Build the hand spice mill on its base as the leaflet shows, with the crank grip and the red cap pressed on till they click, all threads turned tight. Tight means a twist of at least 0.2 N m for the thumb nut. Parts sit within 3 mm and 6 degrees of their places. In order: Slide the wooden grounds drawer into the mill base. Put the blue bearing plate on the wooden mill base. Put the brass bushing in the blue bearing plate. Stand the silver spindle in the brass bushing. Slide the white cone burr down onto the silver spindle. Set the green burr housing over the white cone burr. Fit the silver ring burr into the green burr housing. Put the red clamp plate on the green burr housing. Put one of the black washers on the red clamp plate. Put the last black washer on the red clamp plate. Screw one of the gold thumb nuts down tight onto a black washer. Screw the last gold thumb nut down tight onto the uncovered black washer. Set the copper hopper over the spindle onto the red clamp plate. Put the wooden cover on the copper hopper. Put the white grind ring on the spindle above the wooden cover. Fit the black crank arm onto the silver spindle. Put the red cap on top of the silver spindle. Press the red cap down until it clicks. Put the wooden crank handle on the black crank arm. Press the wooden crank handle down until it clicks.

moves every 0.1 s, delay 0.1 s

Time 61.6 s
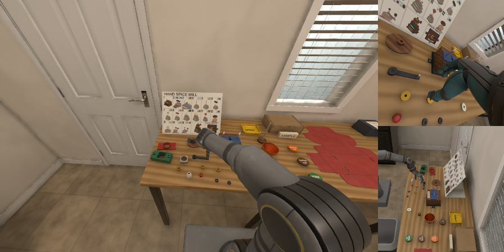C539 R527628354500600500562500578050t513508604i520570605m505571605e540550264

R433523481500522501500e485511542
R434527484500522501500
R435530487500521501500
R439532490500520500500
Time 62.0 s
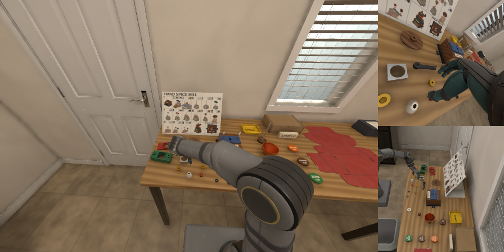C539 R507635349500600500578500562050t513508604i520570605m505571605e536553275

R446531494500518500500
R457528497500515500500
R472520499500510500500
hold
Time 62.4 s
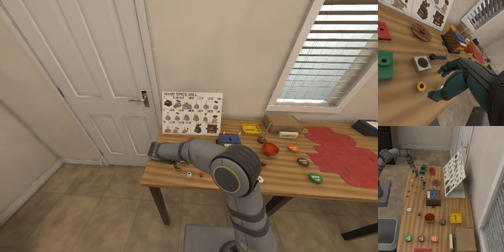C539 R491644347500600500588500547050t513508604i520570605m505571605e527561289

hold
R499501500500501501500
R501500500
hold
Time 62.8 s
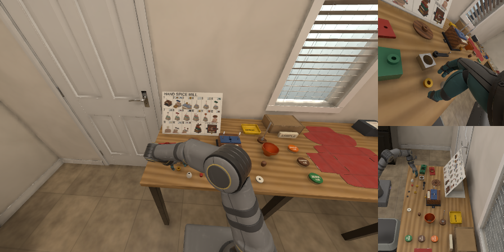C539 R488646347500600500590500544050t513508604i520570605m505571605e523564292

hold
hold
hold
R502499501
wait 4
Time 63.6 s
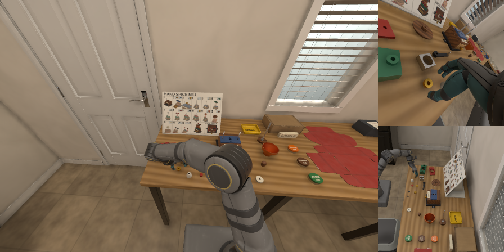C539 R489646347500600500590500544050t513508604i520570605m505571605e524564292

R500504503t500505500i500495500m500495500
R498509505
R498513506t500505500i500495500
R498515506t500504500i500495500m501495500
R499513504t500504500i500495500
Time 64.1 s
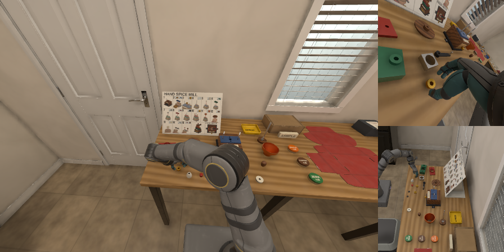C539 R488649348500600500590500544040t513513604i520565605m505566605e523565293

R500511503t500504500i500495500m500496500
R500507501t500504500i500494500m500496500
R501505501t500504500i500494500m500496500
Rt500504500i500494500m500496500
